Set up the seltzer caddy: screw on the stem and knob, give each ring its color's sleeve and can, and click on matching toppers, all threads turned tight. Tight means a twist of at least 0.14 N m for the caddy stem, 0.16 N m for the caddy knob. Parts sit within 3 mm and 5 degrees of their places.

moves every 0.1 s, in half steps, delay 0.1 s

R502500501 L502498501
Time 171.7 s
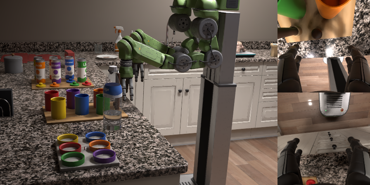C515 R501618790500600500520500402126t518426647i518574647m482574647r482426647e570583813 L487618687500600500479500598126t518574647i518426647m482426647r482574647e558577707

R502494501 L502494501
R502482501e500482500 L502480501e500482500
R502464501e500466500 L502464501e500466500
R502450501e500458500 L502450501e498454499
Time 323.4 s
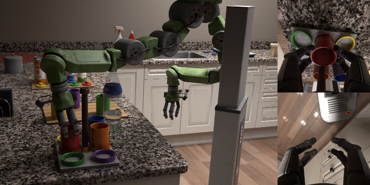C515 R553662738500600500449500414040t518472647i518528646m482528646r482472646e623589706 L441614545517598507463500593050t519533646i518467646m482466646r482534646e493547587

L504500503i501515497m501515497r501485497
Li501515497m501515497r501485497
Lt499493499i501511498m501511498r501488498
Lt500498500i500504500m500504500r500496500
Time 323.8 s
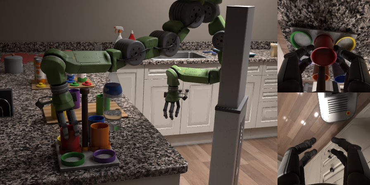C515 R553662738500600500449500414040t518472647i518528646m482528646r482472646e623589706 L441614545517598507463500593051t519533646i518467646m482465646r482534646e493548587

Lt500501500i500499500m500499500r500501500
Lt500501500i500499500m500499500r500501500
Lt500502500i500498500m500498500r500501500
Lt500502500i500498500m500498500r500502500
Lt500506500i500494500m500495500r500505500
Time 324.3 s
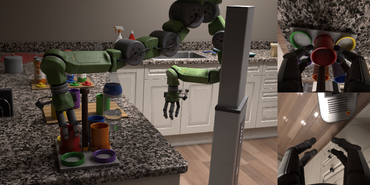C515 R553662738500600500449500414040t518472647i518528646m482528646r482472646e623589706 L441614546517598507463500593055t519535646i518464646m482463646r482537647e493548587

Lt500507500i500493500m500493500r500508500
Lm500495500r500505500
Lt499503500m500498500
hold
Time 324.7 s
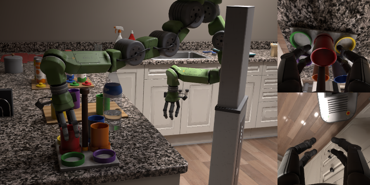C515 R553662738500600500449500414040t518472647i518528646m482528646r482472646e623589706 L441614546517598507463500593069t519543646i518457646m482457647r482543647e493548587

hold
L504494501
L504468501
L502438500
L499404504500504502500e496464501
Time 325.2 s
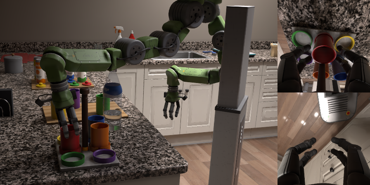C515 R553662738500600500449500414040t518472647i518528646m482528646r482472646e623589706 L441610545517598507463500593070t518543646i518457646m482457647r482543647e493547587

L497382506500510502500
L488370508500518502500
L479368512500522502500
L463374522500526502500
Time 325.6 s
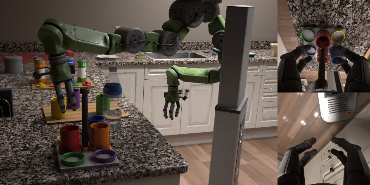C515 R553662738500600500449500414040t518472647i518528646m482528646r482472646e623588706 L439586546516599505472500596070t518543646i518457646m482457647r482543647e492536588

L449386533499530504500
L431408552499536504500e453434522
L421434573499540504500e449456533
L422458593501540504500e453472546
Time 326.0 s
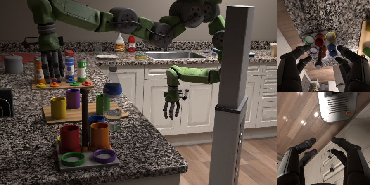C515 R553662738500600500449500414040t518472647i518528646m482528646r482472646e623588706 L426565554514599501495500600070t518543646i518457646m482457647r482543647e485518591

L433472610501542504500e463486556
L449484621501544504500e476504565
L464490626501544504500
L478496628501544504500
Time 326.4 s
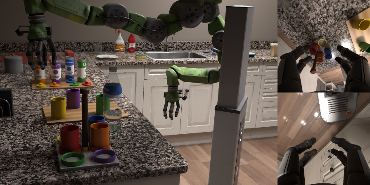C515 R553662738500600500449500414040t518472647i518528646m482528646r482472646e623589706 L411560581510599497530500595070t518543646i518457646m482457647r482543647e477516606

L492502631502544502500
L504510633502544502500
Re500498502 L514514631502544500500e520534569
L525520629502542498500
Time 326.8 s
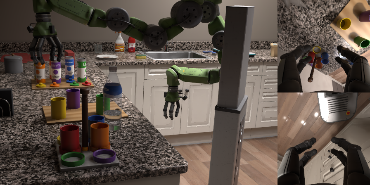C515 R553662738500600500449500414040t518472647i518528646m482528646r482472646e623588706 L410561605507600494556501583070t518543646i518457646m482457647r482543647e479519618

L533526626500542498500
L547534621500542498500
L558540615500542498500
L568546604500542498500
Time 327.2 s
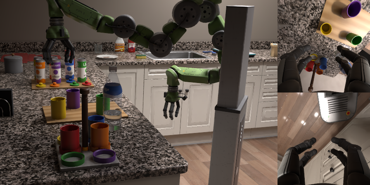C515 R553662738500600500449500414040t518472647i518528646m482528646r482472646e623588706 L418567631505600492579501561070t518543646i518457646m482457647r482543647e486527631

L576552594498540498500
L587558581498540498500
L593566570499538496500
L598572555499536496500
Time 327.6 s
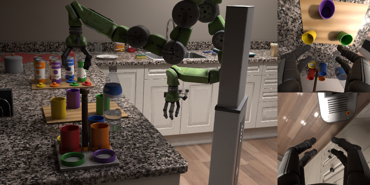C515 R553662738500600500449500414040t518472647i518528646m482528646r482472646e623588706 L434578650503599489594501535070t518543646i518457646m482457647r482543647e501538640

L600578541500534498500
L597582526500530498500
L588584517500526498500
L564574508500520498500
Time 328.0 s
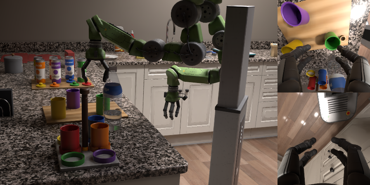C515 R553662738500600500449500414040t518472647i518528646m482528646r482472646e623588706 L456597659500599488600501509070t518543646i518457646m482457647r482543647e524557640

L540558503500514498500
L516532499
L506512499500502498500
hold
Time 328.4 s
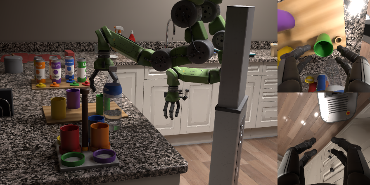C515 R553662738500600500449500414040t518472647i518528646m482528646r482472646e623588706 L461605659500599488600500503070t518543646i518457646m482457647r482543647e529563639

hold
hold
hold
L500500498
L499500496
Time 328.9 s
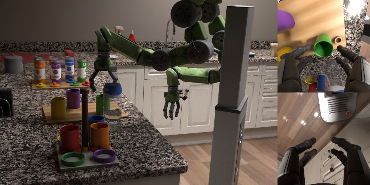C515 R553662738500600500449500414040t518472647i518528646m482528646r482472646e623588706 L461605659501599488600500503070t518543646i518457646m482457647r482543647e529563639

hold
hold
hold
L504520501
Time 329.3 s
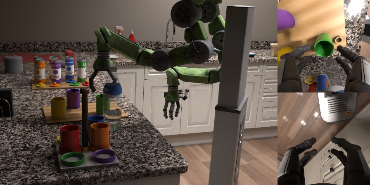C515 R553662738500600500449500414040t518472647i518528646m482528646r482472646e623588706 L461605659501599488600500503070t518543646i518457646m482457647r482543647e529563639

L504542499
L502548498
L500538500
L500522500
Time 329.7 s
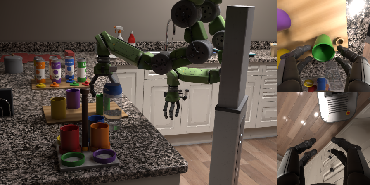C515 R553662738500600500449500414040t518472647i518528646m482528646r482472646e623588706 L461611659501599488600499503070t518543646i518457646m482457647r482543647e530567639

hold
hold
hold
Lt500494500i500506500m500506500r500494500
Lt500488500i500511500m500511500r500489500
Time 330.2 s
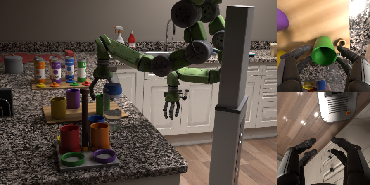C515 R553662738500600500449500414040t518472647i518528646m482528646r482472646e623588706 L461614659501599488600500503069t518543646i518457646m482457647r482543647e530569639

Lt500488500i500512500m500512500r500488500
Lt500499500i500502500m500502500r500498500
Lt500497499i500506499m500507499r500494499
Lt500492498i500512497m500514497r500487497
Lt500489498i500516497m500518496r500484496
hold
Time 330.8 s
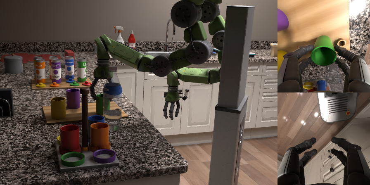C515 R553662738500600500449500414040t518472647i518528646m482528646r482472646e623588706 L461614659501599488600500503052t518534646i518466646m482465646r482535646e530569639

hold
Lm500516497r500485497
hold
hold
L500470500
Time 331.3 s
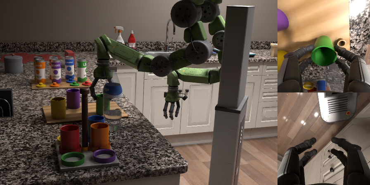C515 R553662738500600500449500414040t518472647i518528646m482528646r482472646e623588706 L461614659501599488600500503051t519534646i518467646m482465646r482534646e530569639

L491438502500504500500
L468410508502508502500
L444396514502510500500
L422396516502510500500
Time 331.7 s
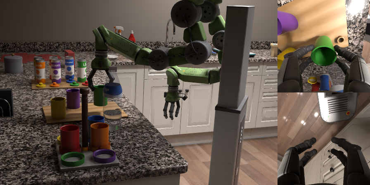C515 R553662738500600500449500414040t518472647i518528646m482528646r482472646e623588706 L456601660500599489600500499051t519534646i518467646m482465646r482534646e527562640

L408402513502508500500
L402408502504506501500
Re500502500 L401412486e413414508
Re500502502 L411418455506498501500e422418492
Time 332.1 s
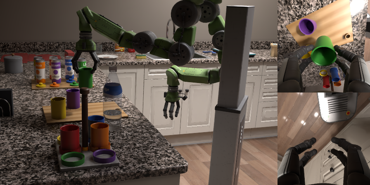C515 R553662738500600500449500414040t518472647i518528646m482528646r482472646e623588706 L434579661500600491600499494051t519534646i518467646m482465646r482534646e504540645

L424426427506492501500
L446440398506488503500
L467454380506486503500e470474445
L486468369506484503500
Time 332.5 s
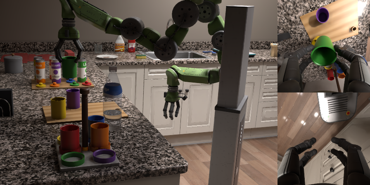C515 R553662738500600500449500414040t518472647i518528646m482528646r482472646e623588706 L422567646501600495600499500051t519534646i518467646m482465646r482534646e495530640

L496476367504484503500
L507482367502484500500
L511486368502482500500
L513490366500482500500e499498439
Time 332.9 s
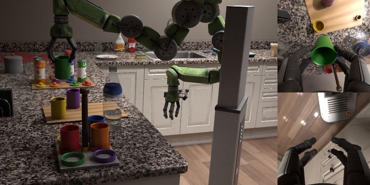C515 R553662738500600500449500414040t518472647i518528646m482528646r482472646e623588706 L421562614500600498599500513051t519534646i518467646m482465646r482534646e493526624

L515494366500484500500e497502438
L515494366498484502500
L517496367498484502500
L520500370496484499500
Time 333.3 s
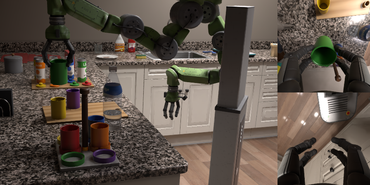C515 R553662738500600500449500414040t518472647i518528646m482528646r482472646e623589706 L423562589500600498597500524051t519534646i518467646m482465646r482534646e493525614

L522500370496486499500
L524500370494486499500
L530502371494486499500
L536504374494486501500
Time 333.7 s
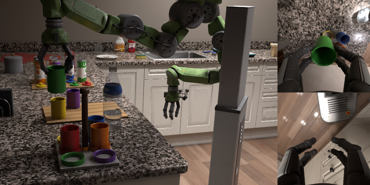C515 R553662738500600500449500414040t518472647i518528646m482528646r482472646e623589706 L428563561502600497594499534051t519534646i518467646m482465646r482534646e491524600

L544508376494488501500
L553512382492488499500
L559518391492488499500
L558534419494490499500
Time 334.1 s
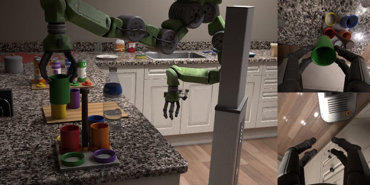C515 R553662738500600500449500414040t518472647i518528646m482528646r482472646e623589706 L437565535504600493590499543051t519534646i518467646m482465646r482534646e492525586

L552554449
L541588477496502499500
L527612495494508499500
L516624503496510497500
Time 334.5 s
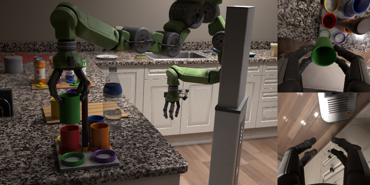C515 R553662738500600500449500414040t518472647i518528646m482528646r482472646e623589706 L447580525504600491590500544049t519533646i518468646m482465646r482535646e498535581

L507618505496510499500
L505596505498508500500
L503568505498508500500
L502532502
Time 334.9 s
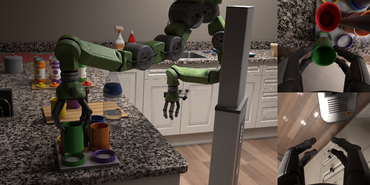C515 R553662738500600500449500414040t518472647i518528646m482528646r482472646e623589706 L448603525505599489592500538049t519532646i518468646m482465646r482535646e501551584

hold
hold
hold
hold
hold
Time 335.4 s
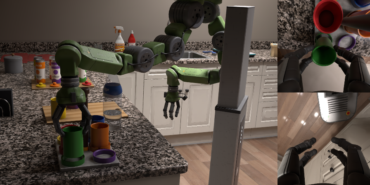C515 R553662738500600500449500414040t518472647i518528646m482528646r482472646e623589706 L448606525505599489593500537049t519532646i518468646m482465646r482535646e501553584

L504496503
hold
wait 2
L500504502506500503500
L499512504511500504500
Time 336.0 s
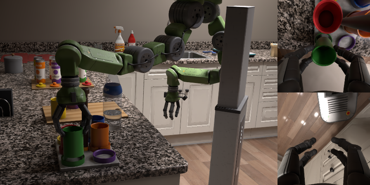C515 R553662738500600500449500414040t518472647i518528646m482528646r482472646e623589706 L448606525505599489593500537049t519532646i518468646m482465646r482535646e501554584

L501522504509500504500
L502528502i501513497m501517497r501484497
L502526500
L502516500
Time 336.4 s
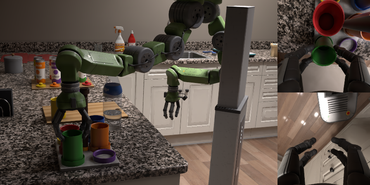C515 R553662738500600500449500414040t518472647i518528646m482528646r482472646e623589706 L447611526503600494593500537049t519532646i518468646m482465646r482535646e501554583

L504508503i501512497m501517497r501484497
Li501512497m501516497r501484497
Li501512498m501516497r501484497
Li501512498m501516497r501484497
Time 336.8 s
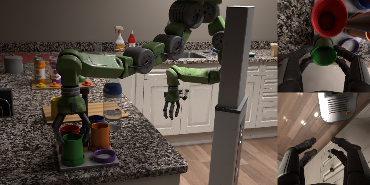C515 R553662738500600500449500414040t518472647i518528646m482528646r482472646e623589706 L447613526502600494593500537049t519532646i518468646m482465646r482535646e502554583

Lt499493499i501509498m501513498r501488498
Lt500498500i500503500m500504500r500496500
Lt500501500i500499500m500499500r500501500
Lt500501500i500499500m500499500r500501500
Lt500502500i500498500m500498500r500502500
Lt500502500i500498500m500498500r500502500
Lt500506500i500494500m500495500r500505500
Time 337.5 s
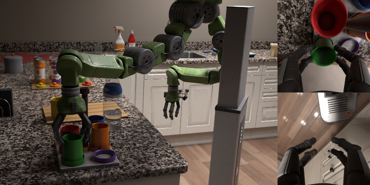C515 R553662738500600500449500414040t518472647i518528646m482528646r482472646e623589706 L447613526502600494593500537053t519535646i518466646m482463647r482538647e502555583

Lt500508500i500492500m500494500r500506500
Lm500496500r500504500
hold
hold
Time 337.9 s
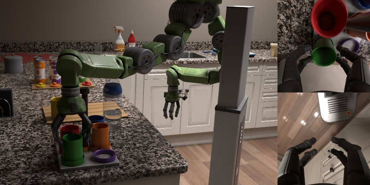C515 R553662738500600500449500414040t518472647i518528646m482528646r482472646e623589706 L447613526502600494593500537067t519542646i518459646m482458647r482543647e502555583

hold
L502492502
L502468502
L502436502
L500402502502500500500
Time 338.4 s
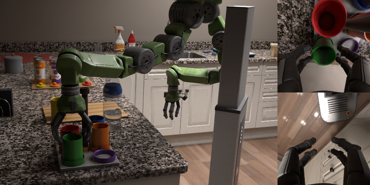C515 R553662738500600500449500414040t518472647i518528646m482528646r482472646e623589706 L447611526502600494593500537069t519543646i518458646m482458647r482543647e502554583

L495378505502502500500
L484366511504504501500
L472370519504506501500
L453384536504510501500
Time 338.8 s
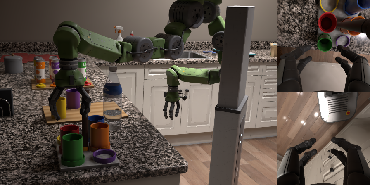C515 R553662738500600500449500414040t518472647i518528646m482528646r482472646e623589706 L445584527501600496594500535069t519543646i518458646m482457647r482543647e498536581

L437404555504514501500
L430432582504516501500e462444531
L434458604502518500500e465474546
L445478620502518500500e473496556
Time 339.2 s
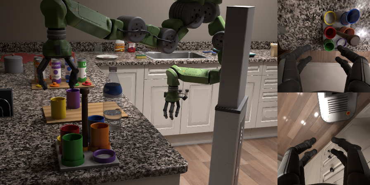C515 R553662738500600500449500414040t518472647i518528646m482528646r482472646e623589706 L431567541501600498597500525069t519543646i518458646m482457647r482543647e490524588

L458486628502518500500e484502562
Re500498502 L471492633502520500500e495504568
L479494632502520500500
L487498636502520500500
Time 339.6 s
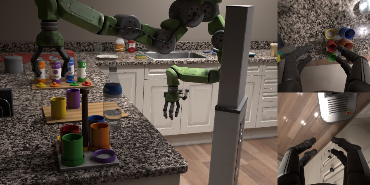C515 R553662738500600500449500414040t518472647i518528646m482528646r482472646e623588706 L422564564500600498599500513069t519543646i518458646m482457647r482543647e488525599

L489496636500520500500
L491496637498522500500
L489494636498522500500
L489492636498522500500e498502567
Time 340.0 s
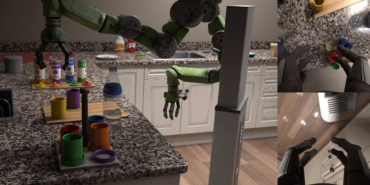C515 R553662738500600500449500414040t518472647i518528646m482528646r482472646e623588706 L419564596499600497600501496069t519543646i518458646m482457647r482543647e490525617

L485488636496522499500
L485490636494522501500
L485488636491522502500
L491494637491522502500
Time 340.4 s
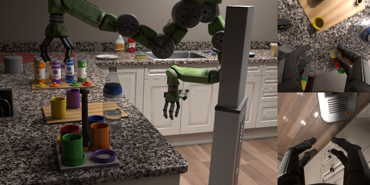C515 R553662738500600500449500414040t518472647i518528646m482528646r482472646e623589706 L416562621499600493598500482069t519543646i518458646m482457647r482543647e489525628

Re498498500 L495498635491522502500e491506572
L503508635491522502500
L512520632491520504500
L524542622491518504500
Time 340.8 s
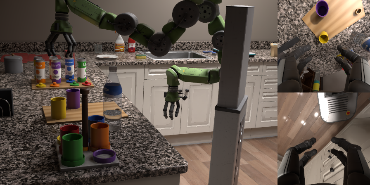C515 R553662738500600500449500414040t518472647i518528646m482528646r482472646e623588706 L414562649496599487594500467069t519543646i518458646m482457647r482543647e488526643

L532566610491518504500
L533590585493514505500
L527610562493508505500
L519620538495504503500
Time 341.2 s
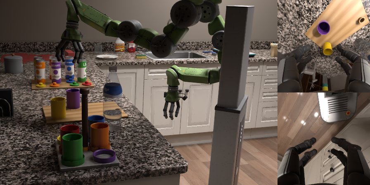C515 R553662738500600500449500414040t518472647i518528646m482528646r482472646e623588706 L419575672491598481589500455069t519543646i518458646m482457647r482543647e493536655

L512618521500504502500
L506598509
L504570503500502502500
L502536498
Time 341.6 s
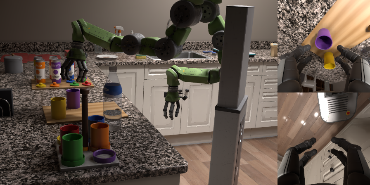C515 R553662738500600500449500414040t518472647i518528646m482528646r482472646e623588706 L421601678489597479588500453069t519543646i518458646m482457647r482543647e497552657

hold
hold
hold
hold
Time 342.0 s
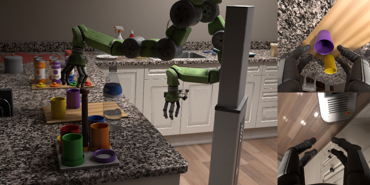C515 R553662738500600500449500414040t518472647i518528646m482528646r482472646e623588706 L422604678488597478588500453069t519543646i518458646m482457647r482543647e497553657

hold
L502500498
hold
L503500496
hold
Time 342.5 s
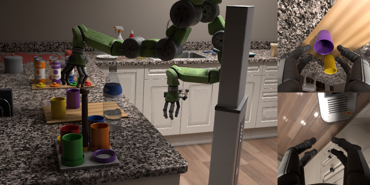C515 R553662738500600500449500414040t518472647i518528646m482528646r482472646e623588706 L422604678488597478588500453069t519543646i518458646m482457647r482543647e498553657

L502498498
hold
L502512500
L502534500
L502548500
